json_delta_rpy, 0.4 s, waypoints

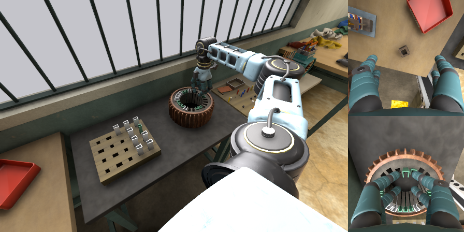R 403 -607 135, -3 1 -100, -97 26 3, 23, tips 18 -20 131, 19 20 131, -19 19 131, -19 -19 131. L 511 294 287, 0 0 -100, 0 -100 0, 112, tips 19 66 131, 19 -66 131, -19 -66 131, -19 66 131. Base. Head -49 46. Camera 106 -62 587, 45 -52 -72, -75 -66 0

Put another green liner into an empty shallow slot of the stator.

{"right": {"position": {"x": 15.0, "y": -9.4, "z": 9.1}, "rotation": {"roll": -1.4, "pitch": -6.1, "yaw": -0.7}, "thumb": {"thumb_x": 0.0, "thumb_y": -0.1, "thumb_z": 0.0}, "index": {"index_x": 0.0, "index_y": -0.3, "index_z": -0.1}, "middle": {"middle_x": 0.0, "middle_y": -0.4, "middle_z": 0.0}, "ring": {"ring_x": 0.0, "ring_y": 0.6, "ring_z": 0.0}}, "left": {"position": {"x": 0.1, "y": 0.8, "z": -0.3}, "rotation": {"roll": -0.1, "pitch": -0.1, "yaw": 0.0}}, "base": {"forward": 0.1, "left": 0.0, "turn_left": 0.0}, "head": {"pan": 0.2, "tilt": 0.0}}
